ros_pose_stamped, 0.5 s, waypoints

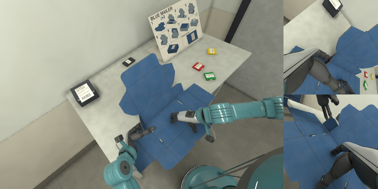R 418 -20 18, -2 -1 -100, 95 31 -3, 96, tips 15 -12 123, 21 105 125, 4 106 125. L 512 136 102, 0 -98 -19, -68 -14 72, 96, tips 15 12 123, 21 -103 125, 4 -106 125. Base. Camera 319 256 675, 48 -32 -82, -66 -75 -10
right_pose: {position: {x: 0.4180, y: -0.0204, z: 0.0184}, orientation: {x: -0.585, y: -0.811, z: 0.012, w: 0.006}}
right_gripper: {position: 0.0960}
right_thumb: {thumb_x: 0.0147, thumb_y: -0.0123, thumb_z: 0.1230}
right_index: {index_x: 0.0210, index_y: 0.1046, index_z: 0.1246}
right_middle: {middle_x: 0.0038, middle_y: 0.1061, middle_z: 0.1250}
left_pose: {position: {x: 0.5122, y: 0.1361, z: 0.1025}, orientation: {x: 0.717, y: -0.280, z: 0.232, w: 0.594}}
left_gripper: {position: 0.0960}
left_thumb: {thumb_x: 0.0151, thumb_y: 0.0123, thumb_z: 0.1230}
left_index: {index_x: 0.0214, index_y: -0.1030, index_z: 0.1251}
left_middle: {middle_x: 0.0043, middle_y: -0.1064, middle_z: 0.1251}
base: {forward: 0.0000, left: 0.0000, turn_left: 0.000}

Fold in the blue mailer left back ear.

right_pose: {position: {x: 0.4208, y: -0.0202, z: 0.0184}, orientation: {x: -0.580, y: -0.807, z: 0.094, w: 0.064}}
right_thumb: {thumb_x: 0.0150, thumb_y: -0.0120, thumb_z: 0.1231}
right_index: {index_x: 0.0212, index_y: 0.1056, index_z: 0.1243}
right_middle: {middle_x: 0.0052, middle_y: 0.1119, middle_z: 0.1252}
left_pose: {position: {x: 0.5219, y: 0.0715, z: 0.0905}, orientation: {x: 0.711, y: -0.289, z: 0.219, w: 0.603}}
left_thumb: {thumb_x: 0.0151, thumb_y: 0.0120, thumb_z: 0.1231}
left_index: {index_x: 0.0210, index_y: -0.1086, index_z: 0.1229}
left_middle: {middle_x: 0.0043, middle_y: -0.1060, middle_z: 0.1252}
base: {forward: 0.0002, left: 0.0000, turn_left: 0.000}
